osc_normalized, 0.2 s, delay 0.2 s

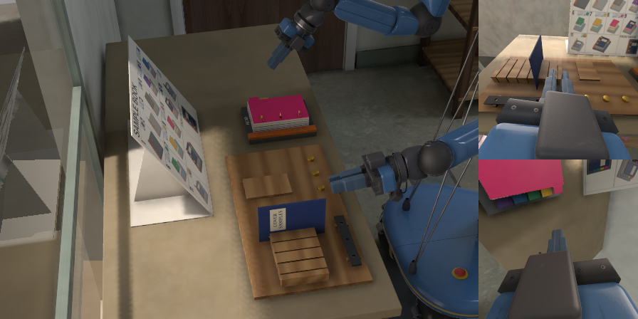R 603 -168 109, 64 6 -76, 77 0 64, 0. L 554 338 97, 98 -1 -18, -4 -99 -13, 12. Base. Camera 877 1413 1109, -8 -76 -64, -99 14 -5

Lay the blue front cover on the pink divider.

[0.000, 0.000, 0.000, 0.000, 0.000, 0.000, 1.00, 0.015, 0.104, -0.001, -0.056, -0.023, 0.020, 0.74, 0.000, 0.000, 0.000]
